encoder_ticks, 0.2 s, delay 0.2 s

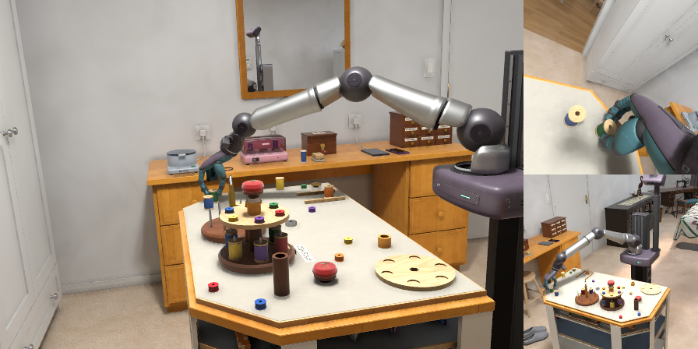R joints 37 69 20 41 -25 36 9, 735 -369 49, -1 0 -100, 88 -48 0, 24, tips 15 28 124, 23 67 125, 6 67 125, -10 40 65, -21 40 58. Torso joints 663. Base. Camera 854 1082 432, -18 -96 -23, -98 20 -5
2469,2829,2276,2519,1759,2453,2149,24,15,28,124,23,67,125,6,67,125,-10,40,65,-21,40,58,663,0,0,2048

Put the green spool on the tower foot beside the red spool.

2471,2793,2297,2539,1767,2474,2119,7,17,39,121,23,60,123,6,59,122,-10,40,61,-20,41,55,663,0,0,2048
